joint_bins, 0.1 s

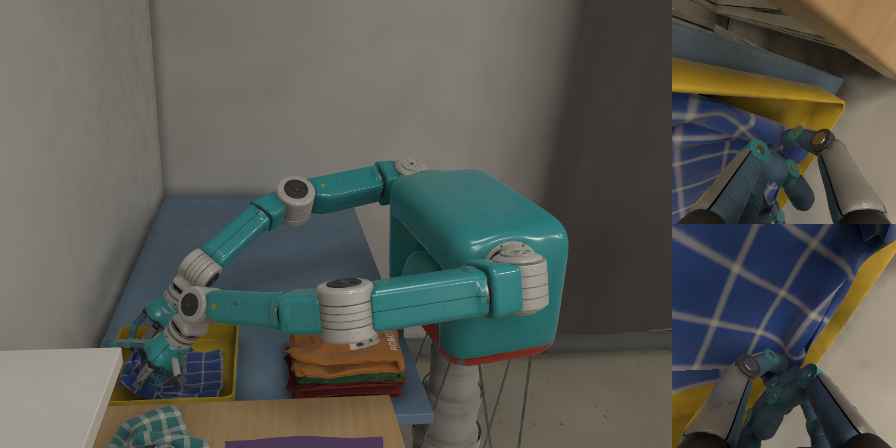R joints 94 13 -103 39 82 -39 76, 726 -37 42, 63 11 -76, 75 -32 58, 0, tips 0 -4 120, -17 0 77, 0 9 123, 12 0 97. L joints 90 25 -90 52 73 -48 -65, 715 95 49, 58 -9 -81, 46 85 24, 1, tips 0 5 121, -17 0 79, 0 -9 123, -98 0 106. Torso joints 353. Base. Camera 607 1088 786, -24 -89 -38, -97 24 4

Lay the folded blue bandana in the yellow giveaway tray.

126 126 129 124 129 129 125 0 128 128 128 128 128 128 128 128 128 128 128 128 128 128 128 128 128 128 128 0 128 128 128 128 128 128 128 128 128 128 128 128 128 128 128 128
